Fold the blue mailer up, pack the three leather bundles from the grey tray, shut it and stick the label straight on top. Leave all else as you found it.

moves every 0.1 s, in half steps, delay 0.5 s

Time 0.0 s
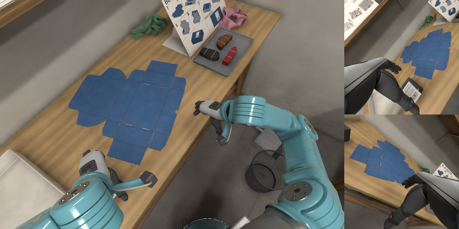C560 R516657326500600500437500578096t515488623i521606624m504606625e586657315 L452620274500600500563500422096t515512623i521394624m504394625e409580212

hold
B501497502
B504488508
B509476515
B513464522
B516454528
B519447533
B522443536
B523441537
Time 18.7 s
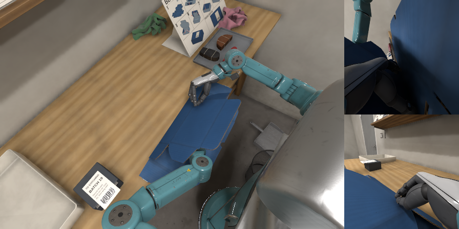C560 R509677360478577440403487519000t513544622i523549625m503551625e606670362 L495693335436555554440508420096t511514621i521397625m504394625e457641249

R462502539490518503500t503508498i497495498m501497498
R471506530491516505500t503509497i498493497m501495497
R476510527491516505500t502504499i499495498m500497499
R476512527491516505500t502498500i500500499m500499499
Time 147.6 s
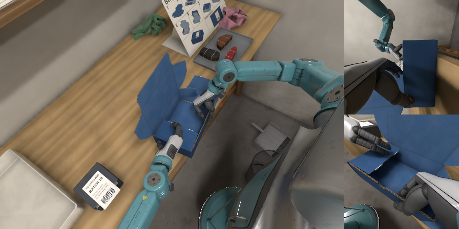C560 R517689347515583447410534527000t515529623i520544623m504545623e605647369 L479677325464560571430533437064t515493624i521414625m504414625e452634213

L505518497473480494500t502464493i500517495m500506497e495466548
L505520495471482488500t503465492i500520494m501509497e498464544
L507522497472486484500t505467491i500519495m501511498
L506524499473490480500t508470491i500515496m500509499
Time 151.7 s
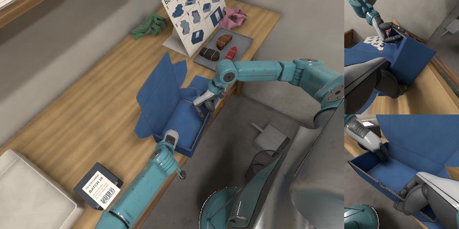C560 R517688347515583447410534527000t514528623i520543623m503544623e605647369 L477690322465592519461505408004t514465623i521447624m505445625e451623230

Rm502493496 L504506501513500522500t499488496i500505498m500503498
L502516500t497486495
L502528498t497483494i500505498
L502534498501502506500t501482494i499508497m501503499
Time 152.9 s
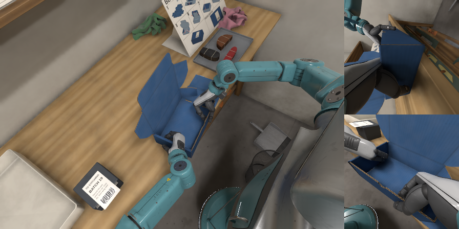C560 R518689347515584448410533527000t514529623i520544623m504545623e605647369 L477690322438571533460508409005t515468624i521449624m505447624e455634229

R498500500498498498500 L498520498t501491497i500503498m500501499
R498498500500498500500 L496502497503502510500t501500500i500499500m500499500e502502500
R500498500500500502500 L496498499501502506500t500501500
R500498498501500504500 L496496499498502498500t500502500i500499500m500499500
R502498498501498504500 L496498501494502487500t499502500i500499500m500498500
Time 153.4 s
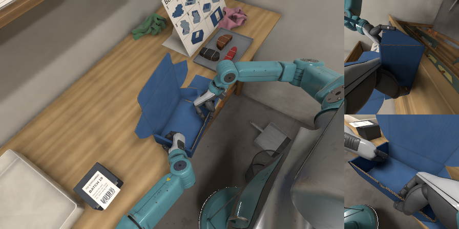C560 R518689347515584448410533527000t514529623i520544623m504545623e605647369 L477690322439572533460508409005t514468624i521449624m505447624e455634229

R502498498502498502500 L493500503491502478500t499502500i500498500m500497500
R502500498502500502500 L495506503488500474500t500503500i500491501m500493501
R502500498501500504500 L497508504487500476500i500491501m500493501
L502506502492500485500t501500500i500492501m499494501
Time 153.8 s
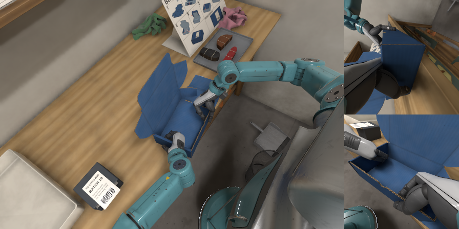C560 R518689347512585449409530528000t514529623i520544623m504544623e607647368 L477689322440573532459506409009t515470624i521447624m505445624e454632230

L502502502497500493500t501498500
hold
hold
Lt500498500
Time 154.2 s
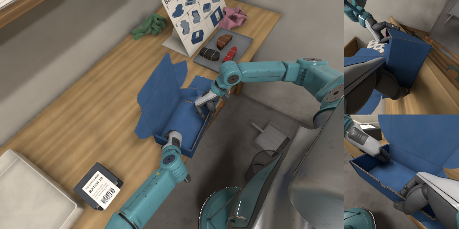C560 R518688346510586450408527528000t514530623i520544623m504543622e608646368 L477691323453585526459505409018t514473624i521440625m505439625e452627230

hold
L500500498t500497500
L503500496
hold
Lt501498499
hold
Lt501498499
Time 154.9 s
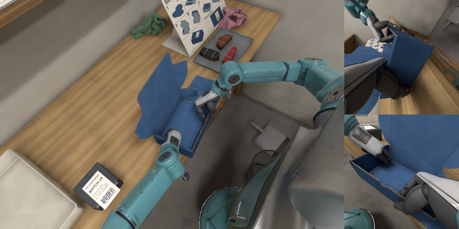C560 R518688346510586450408526527000t514529623i520544623m504543622e609646368 L477691323456586525460505409021t515472625i521436625m504436625e452626230

R502500500505500507500 L500502500500500498500
R502500500511500522500 L502502500499500496500
R504498499516500531500 L502504498497500495500
R505496497517500533500 L502504498497500495500
R505496497517500535500 L502504498497500493500i501499500
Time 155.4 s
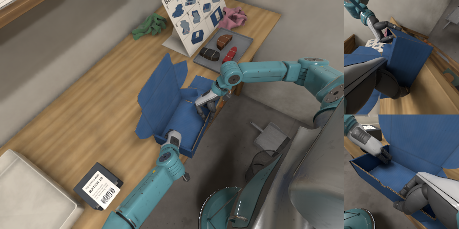C560 R518688346510586450408526527000t514529623i520543623m504543622e609646368 L477691322456586525460505409019t515471624i521436625m504436625e452626230

R505498497517500535500 L502506498497500493500e499490506
R505498497517500535500 L502506498497500493500
R505498497515500535500 L502506498495500493500
R505498497515500535500 Lt501498500
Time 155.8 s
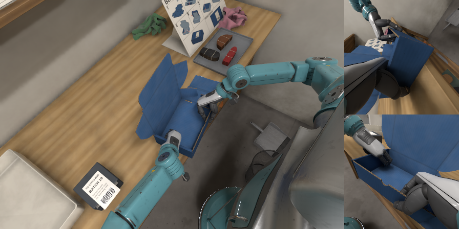C560 R518688347493591459405506529000t514529624i520543623m504542622e617644367 L477691322458588523460505409019t515471624i520436625m504436625e452626230

R505498497517500535500 L502506498497500495500
R503498496514500526500t499512497i500491496m501497498
R500500498
R498500500501500504500
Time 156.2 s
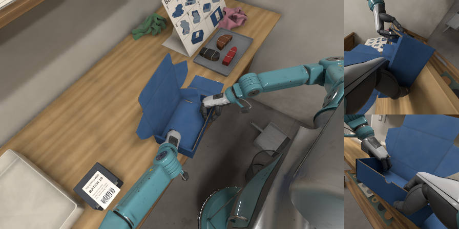C560 R518687346470590470407478528000t515529624i520544623m504541621e627642363 L477691322462590522460506408019t515471624i521436625m504436625e452624231

Ri501490495m501499499 Li501499501
Li501498501
L502504498496498497500
Rm500496498 L501498496495496493500
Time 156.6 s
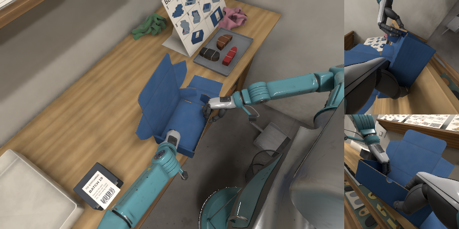C560 R519687346454586478412459525000t515529624i519544623m504541621e633644357 L478691322464591521461506408020t515471625i521436625m504436625e451623231

L501496496i501498500
L500496498498498498500
R498502500i501490495m500495496 L500498498i500501500
Li499501500
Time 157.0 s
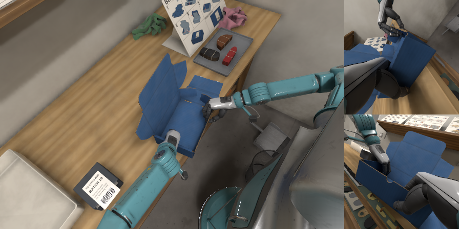C560 R519687346454586478412459525000t514529624i518544623m505542622e634644357 L478691322464591520461505408020t515471625i521436625m504436625e451623231

Rm500496497
Ri499492496m500499500 Lt500499500i499506500m500505500
L498502502i500506500
R500500500 L498504502t499500500i500506500m500505500
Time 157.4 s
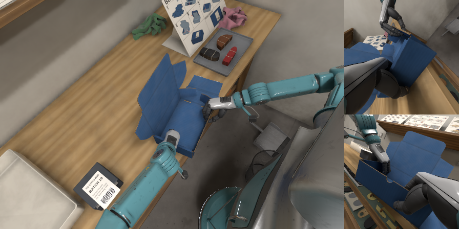C560 R519687346454586478412459525000t514529624i519544623m505542622e633645357 L478691321467592518463505407020t515470624i522435626m504436625e451622231

Ri501488494 L498504502t499500500i500507500m500505500
Lt500500499i500506500m500505500
L496500499i500507499m500505500
Ri499491496 Lt500499500m500505500
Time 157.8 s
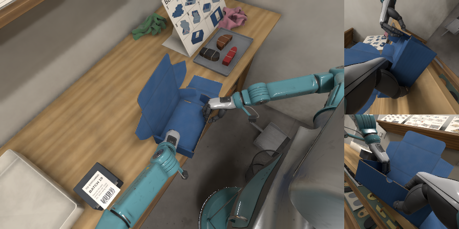C560 R519687346454586478412459525000t515530624i518545623m504542622e633645357 L478691321467592518463505407015t515470625i521439626m504440625e451622231

L498498498t501494499i500505498m500501499
Lt502483496i499510496m501503498
Ri499489495 Lt503474491i498515493m501506496
Lt503472489i498517491m501508495
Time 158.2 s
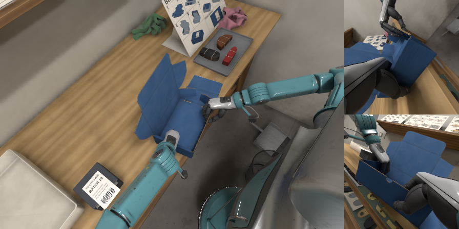C560 R519687346454586478412459525000t515530624i521545624m504542622e633645357 L477691321467593518463505407010t515470624i521446626m504445625e451622231

Lt503472489i500520491m500510495
Rt498512496i498493497 Lt505471487i502521490m500510495
L502500500503500507500t504474489i499519491m500509496
L502500498509500522500t503476490i499516492m501508496
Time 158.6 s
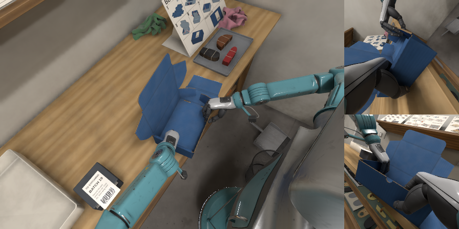C560 R519687346454586478412459525000t515530624i520545624m504542622e633645356 L477691321467592518463505407005t515467624i519448625m504446625e451622230

L505500497516500533500t503478491i499515493
L504500499519500537500t503479493i499514494m501507497
L504500499519500537500t502480493
L504500499517500537500i499513495m500506497
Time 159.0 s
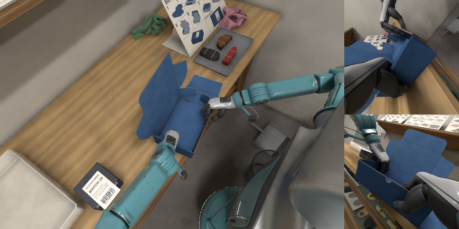C560 R518687346454586478412459525000t515529624i522545624m504542622e633645356 L477691321465592519463505407004t515467624i520449625m504447625e451622230

L502504498514500528500t503481493i502514494e512528504
L500514498508500515500
L498526498t502481494i500512495
L499534496
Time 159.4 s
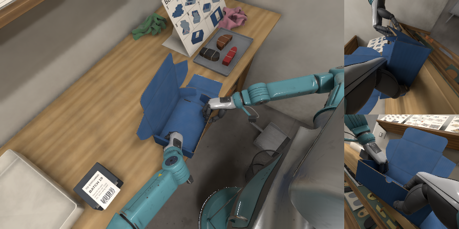C560 R518687346454586478412459525000t515530623i522545624m504542622e633645356 L477690321444578529461506408004t514467624i518449625m504447625e453631229

L499536496
Ri498492496m501497498
hold
hold
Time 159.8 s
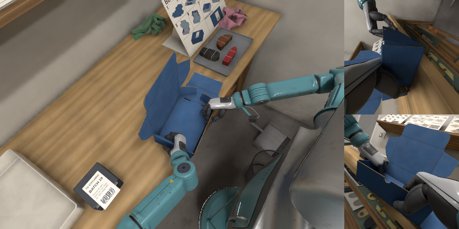C560 R519687346454586478412459525000t515530623i522545624m504542622e633645356 L477689321436569534461508408004t515468624i520450625m504448625e455634230

Ri497494497m500497498
hold
hold
Ri498492496m501498499
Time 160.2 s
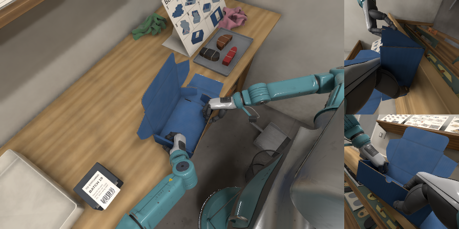C560 R519687346454586478412459525000t516529623i523545624m505541622e633645356 L478690322438571532461507408004t513468624i519450625m504448625e455634230

L499522494
L499508494
R492500487498502498500i496493497m500496497 L490500482
R479498461495504491500 L475500464505506509500t503482494i501512495
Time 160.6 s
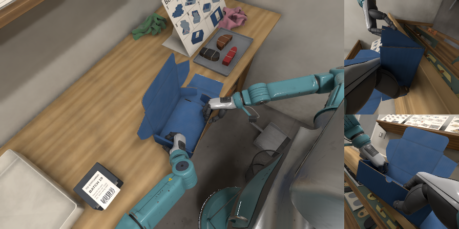C560 R519687346454586478412459525000t516530623i522545624m504541622e633645356 L478690322438572532461507408004t513468624i519450625m504448625e455634230

R468498441494506489500e464562469 L461500448505508507500e479484436
R464498438494508487500t499512497i499491496m500494497e455568463 L457502445503510505500
R466500441494508487500 L461502448501510504500
R470500443492506487500i500491496 L463502450502510502500
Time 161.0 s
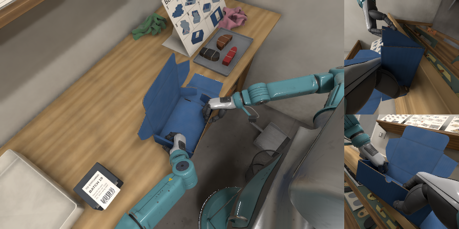C560 R518687345454586478412460526000t516530623i523545624m505542622e633646356 L477690321437571532461506408004t514468624i519449625m504447625e454634229

R470500443492506487500t500513496i501491496m500497498 L461502450502508502500
R470500445494506489500t500514496i500493497m501498498 L461504450500508502500
R470502445494506489500i498497499m500497498 L462504452500508500500
R471502447492506489500i498496498m499494496 L464504454500508500500
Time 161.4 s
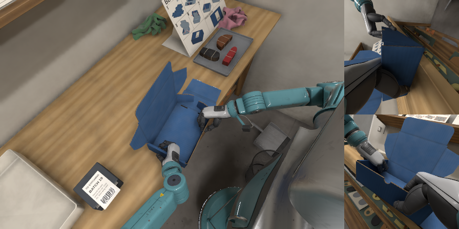C560 R512687333461589476411469532000t514529624i518543623m505541622e624660348 L470689310437569536456506411004t515468624i520449625m504448625e450629216

R473504450492506489500 L464506456502508502500
R473504452494506489500 L464506456502508502500e506484446
R479504461495506491500i499495498m500496497 L471508463
R489502480
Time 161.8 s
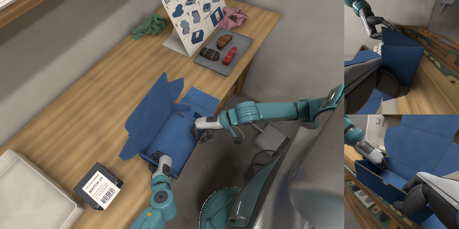C560 R506687321467591473410479538000t515529624i521543623m506541622e612671339 L463689300439568540451507413004t515468624i521449625m504448625e449626202

R497502495
Ri500494497m500497498 L494506497
Lt500482494
Rt500512497i500497499m500498499
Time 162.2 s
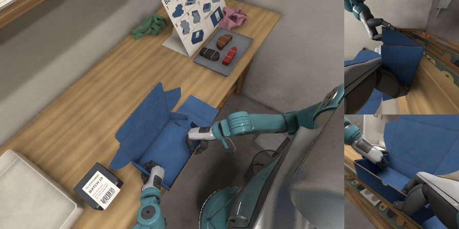C560 R501688311473591470411488543000t515529624i520542623m505541622e601676331 L457689292441568543447507415004t515468624i521449625m504448625e450622192

Rt500503500i501512504m498506502
Rt499482503i502535506m498525507
Rt499465501i503552503m499546507
Rt501461499i499546499m500553502
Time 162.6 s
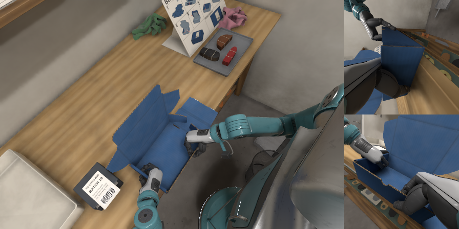C560 R500688310473591470411488543000t515529624i521543623m506541622e600677330 L457689292441569542447506415004t515468624i521449625m504448625e450622192

hold
Rt501488497i498514496
Rm500509497
hold
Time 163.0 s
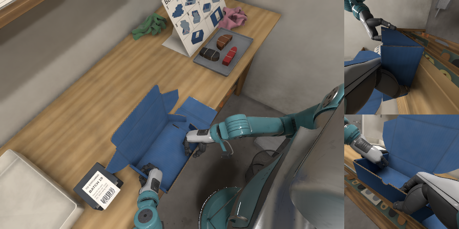C560 R500688310473591470411488543041t514514627i524575629m504565629e600677330 L457689292441569542447507415004t515468624i521449625m504448625e450622192

Rt500509501i500497500m500498499 Lt500491498i500506498m500502499
Ri500497500 L496502499t500501500i500501500m500501500
Rt500509501m500495500 L496500499i500499500m500499500
Rt500506500i500502499m500495500 L496498499t500501500i500498500m500498500
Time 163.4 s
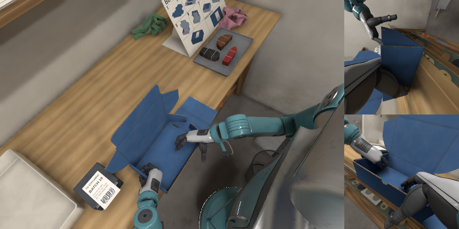C560 R500688310473591470411488543096t515489623i522602626m504603627e600677330 L457689292441569542447507415004t515468624i521449625m504448625e450622192

R499478504495500493500t500506500m500495500 L496486499t500501500i500497500m500497500
R498440512487500480500t500506500i500505498m500495500 L498464498t500502500i500497500m500497500
R503420521488492482500t500506500i500509498m500495500 L500450498500502498500t500507499i500486500m500489500
R510432532499478496500t500506500m500495500 L500448500497502493500t500511499i500480500m500484500
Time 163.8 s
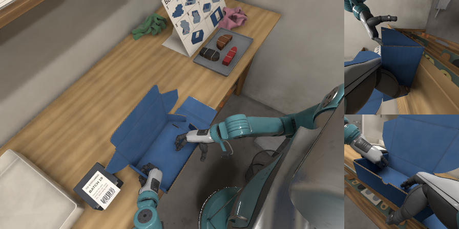C560 R500688310473591470411488543086t515497624i521596627m504601625e600677330 L456689292441568542447507415007t516470625i521449626m504447625e450622192

R516454541507468509500t500505500m500495500 L504450499494502489500t500515500i500483500m500485500
R520472545510466514500t500505500m500495500 L509452495490502484500t500516500i500482499m500482500
R522486544512466518500t500504500m500495500 L511458494489502480500t500517500i500483499m500482500
R521494537511468522500t500504500m500495500 L513466494489504476500t500514500i500484500m501483500
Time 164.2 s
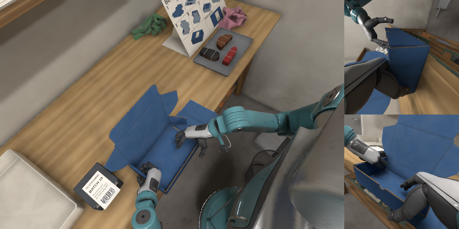C560 R501678312482591463409499542077t515504624i521597627m504595625e590676335 L456683291441568543447507416015t515473625i521444626m504442625e450618190

R519498533511470524500t500504500m500495500 L512478500487502476500t500508500
R520500531511472524500m500495500 L511488508485500480500t500501500
R520500531509472523500t500503500m500495500 L514496516483500479500m500498500
R520500527509470522500t500503500m500495500 L517500523483500479500
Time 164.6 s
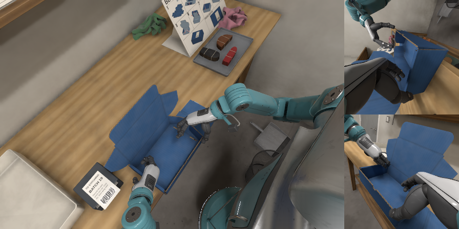C560 R505671321482592466402488519070t515510624i521602626m504589625e596670346 L458673290449576539446508416057t515491624i521419625m504420625e449605190

R521500525511470522500m500495500 L520500527483500479500
R521502525511470524500t500502500m500495500 L524500532482500481500
R519502521509474522500t500502500m500495500 L522498529484500484500
R516502514508482517500t500502500m500495500 L517500523488498486500
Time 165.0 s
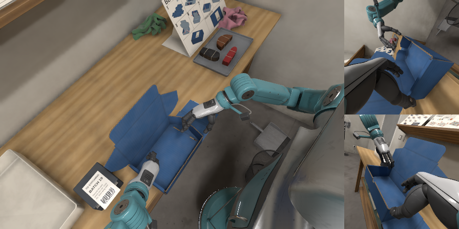C560 R508670328474591468404471496063t515514624i521602625m504583625e610663352 L461671291463587532447508416073t515498624i521410626m504410625e448593197

R515500510508486513500t500502500m500495500 L514500514492498489500
R513500508508488511500t500502500m500495500 L514502512491500491500e520470545
R513502508510488512500t500502500m500495500 L510502518493498493500e511488534
R515504508512488514500t500502500m500495500 L507500521493498493500e490526503
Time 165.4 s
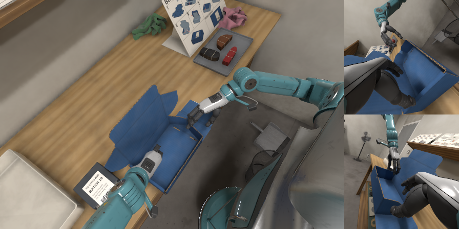C560 R512670333466588468413457475058t515517624i521602625m504576625e618657356 L466671297475595521447505415073t515497624i521410626m504409625e450580214

R517506509512488514500t500502500m500495500 L512502516490500488500e476552484
R519506509512486514500t500502500m500495500 L516500512490502484500e476560484
R522508513516484518500t500502500m500495500 L514502516488502482500e481554493
R528512516519482523500t500502500m500495500e512502486 L512506516486500482500e487550504
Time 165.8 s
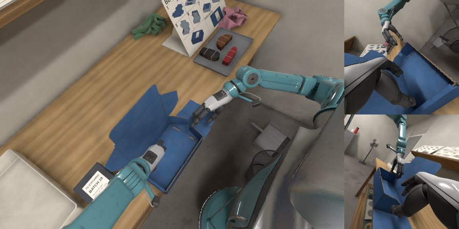C560 R515670335460587470421451464053t515519624i521602625m504570625e621655355 L469671300482597515449503414073t515497624i521410626m504409625e454574223

R528514514523480525500t500502500m500495500e519514468 L506516511488500484500
R529516512523480525500t500502500m500495500 L501530504492500489500
R525516510521478525500t500503500m500495500 L500550502
R523518507521478525500m500494500 L500566500
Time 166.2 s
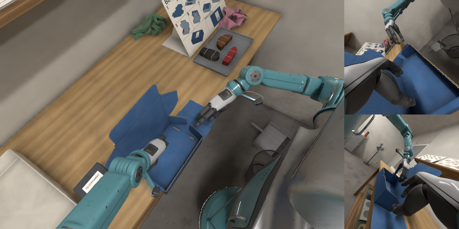C560 R519672338453584474431446451047t515521624i521602625m504564625e626655353 L472671303492599507449502414073t515497624i521410626m504409625e450585221

R520518505522482527500t500503500m500494500 L500562500
R516518500522486527500t500503500m500494500 L500548500
R514520498524490530500t500503500 L500536500
R515522496524492530500t500503500 L500532500e502514512
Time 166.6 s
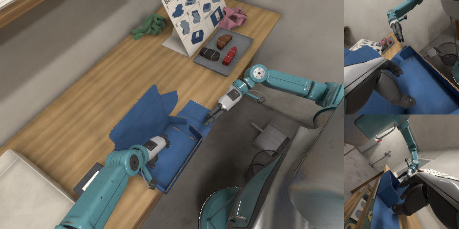C560 R524674341441578479450444434042t515523624i521602625m504558626e629658347 L473677305500600501449501414073t515497624i521410626m504409625e448595223

R515522494524494530500t500503500 L500528500e502510512
R515524492524494532500t500503500 L500524502e501512506
R516526490522494531500t500503500 L500520500
R514528490522496531500t500503500 L500524498
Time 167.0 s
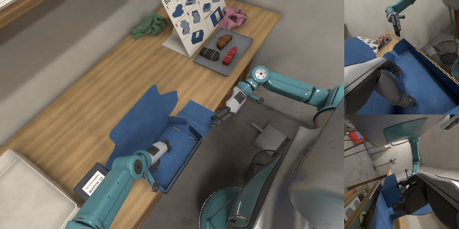C560 R527678341428567484470448420035t515526624i521602625m504551626e630662340 L473688305500600501449501414073t515497624i521410626m504409625e448602226

R511530492524496530500t500503500 L498526498
R511528492522494527500t500503500 L499528496i500498500
R507518495514496518500t499503500 Lt499497501m499498501
Rt499503500 Lt499496501m499497501
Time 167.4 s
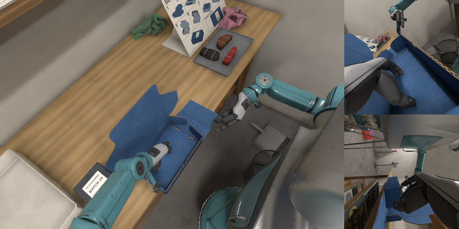C560 R530682340414551490485456411032t516530624i521602625m504550626e632665330 L473692305500600501449501414073t515498624i521410626m505410625e448604227

Rt500503500 Li500497500
Rt500503500 Lt499495500i500496499
Rt500503500 Lm499496501
Rt500503500 Lt499494500
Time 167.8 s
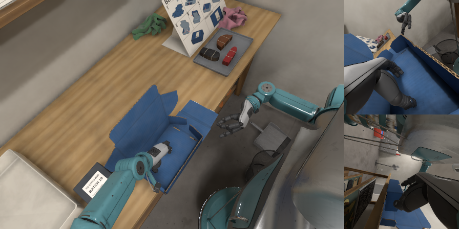C560 R533687338406534493495467406028t516533624i521602625m504550626e631668323 L473692305500600501449501414074t516500624i521411626m505411625e448604227

R495500503t500503500 Li500499500
Rt500503500 Lt499493501i500501501m499495502
Rt500503500 Li500502501
Rt500504500 Lt498492501
Rt500503499i500498501m500499499 Li500502500
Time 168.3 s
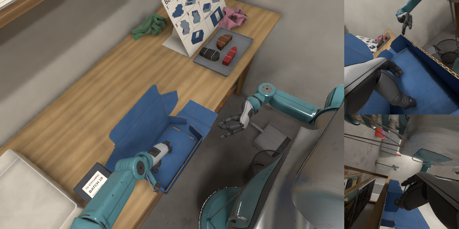C560 R533687338406534493495468406024t515537624i521602625m504550626e631668322 L473692305500600501449501414075t516500624i521408625m504411625e448604228

Rt501512495i500491502m500495497 Li500502500m498495502
Rt500501500i500498500m500500499 Lt498491501m498494502
Rt499499501i500498499m500501500
Ri500500499
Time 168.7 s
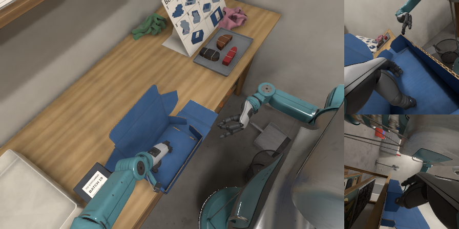C560 R533687338406534493495468406021t515541625i521602625m504550626e631668323 L473692305499600501449501414075t516499624i521408625m504410625e448604228

Ri500498499 Lt498491500
Ri500496499 Lt498490500
Ri500496500 Lm498494501
Ri500495500
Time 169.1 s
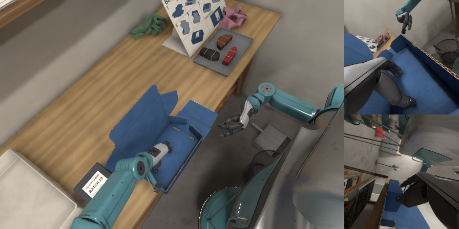C560 R533687338406534493495468406013t516545623i521597626m504550625e631668323 L473692305500600501449501414074t515499624i521409625m504410625e448604227

Ri500494500
Rt499499500
Rt499498500i500495500 Lt498490500i500499500m499494502
Ri500494500
Ri500494500 Lt498489500
Ri500495500
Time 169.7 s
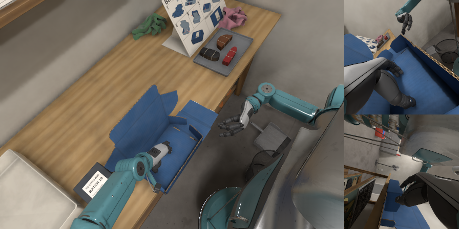C560 R533687338406534493495468406012t516543624i521590625m504551625e631668323 L473692305500600501449501414074t515498624i521410625m504409625e448604227

Ri500495500
Ri500495500
Ri500495500 Lt498489501
Ri500495500
Ri500495500
